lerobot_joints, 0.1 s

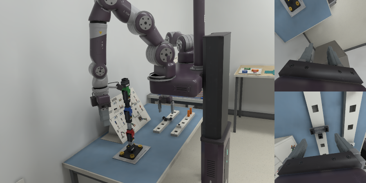R joints 40 82 16 87 -4 -4 -126, 306 -395 95, -1 1 -100, -100 0 1, 94. L joints 52 32 9 131 3 9 -3, 235 412 373, 0 -1 -100, -78 62 -1, 48. Torso joints 903. Base. Camera -364 1106 762, 50 -82 -29, -86 -50 -8
{"right_j1.pos": 40.3, "right_j2.pos": 82.2, "right_j3.pos": 15.7, "right_j4.pos": 86.7, "right_j5.pos": -4.0, "right_j6.pos": -3.9, "right_j7.pos": -126.2, "right_grip.pos": 100, "left_j1.pos": 52.4, "left_j2.pos": 31.5, "left_j3.pos": 9.0, "left_j4.pos": 131.4, "left_j5.pos": 2.5, "left_j6.pos": 8.5, "left_j7.pos": -3.2, "left_grip.pos": 51, "t1.pos": 903.0, "forward.pos": 0.0, "left.pos": 0.0, "turn_left.pos": 0.0}

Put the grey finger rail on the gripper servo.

{"right_j1.pos": 41.7, "right_j2.pos": 87.5, "right_j3.pos": 14.7, "right_j4.pos": 80.2, "right_j5.pos": -1.1, "right_j6.pos": -2.1, "right_j7.pos": -130.5, "right_grip.pos": 100, "left_j1.pos": 52.4, "left_j2.pos": 31.6, "left_j3.pos": 9.0, "left_j4.pos": 131.3, "left_j5.pos": 2.3, "left_j6.pos": 8.5, "left_j7.pos": -2.9, "left_grip.pos": 51, "t1.pos": 903.1, "forward.pos": 0.0, "left.pos": 0.0, "turn_left.pos": 0.0}
